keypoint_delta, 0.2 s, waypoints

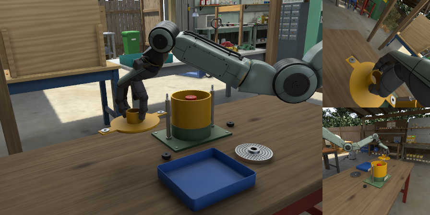R -97 279 791, 2 100 0, -77 1 64, 42, tips 20 24 149, 31 85 150, 8 86 150, -13 51 67. Camera 459, -1 32 95, 100 4 0

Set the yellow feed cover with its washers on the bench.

R477540499486501509507500492t503537489i498481495m500481493r500500500
